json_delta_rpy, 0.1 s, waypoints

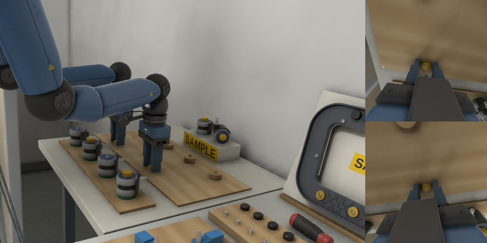R 486 -66 14, 0 0 -100, 1 -100 0, 35. L 478 171 14, 0 0 -100, 0 -100 0, 35. Base. Camera 19 -932 417, 52 81 -27, 85 -52 7

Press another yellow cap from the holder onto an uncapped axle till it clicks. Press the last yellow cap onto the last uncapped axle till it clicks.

{"right": {"rotation": {"roll": -0.3, "pitch": -0.1, "yaw": 0.0}, "grip": 0.00}, "left": {"position": {"x": 0.1, "y": 0.0, "z": 0.0}, "rotation": {"roll": -0.2, "pitch": -0.1, "yaw": -0.2}, "grip": 0.00}, "base": {"forward": -0.3, "left": 0.6, "turn_left": 0.0}}
